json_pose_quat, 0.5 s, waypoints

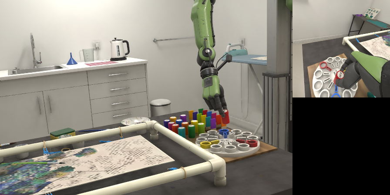R 268 -543 129, 5 37 -93, 78 -59 -20, 13, tips 15 27 124, 15 65 126, 7 44 63, -10 42 56. Base. Camera 1370 -1036 450, -96 18 -21, 20 98 -7
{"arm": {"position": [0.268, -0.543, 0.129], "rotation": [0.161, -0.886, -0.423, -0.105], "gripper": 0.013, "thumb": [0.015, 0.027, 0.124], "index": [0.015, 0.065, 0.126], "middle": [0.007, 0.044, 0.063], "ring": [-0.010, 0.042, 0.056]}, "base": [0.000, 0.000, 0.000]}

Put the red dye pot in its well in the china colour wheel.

{"arm": {"position": [0.341, -0.498, 0.119], "rotation": [0.024, -0.953, -0.251, -0.167], "gripper": 0.000, "thumb": [0.016, 0.040, 0.121], "index": [0.016, 0.052, 0.122], "middle": [0.007, 0.045, 0.063], "ring": [-0.010, 0.043, 0.056]}, "base": [0.000, 0.000, -0.001]}
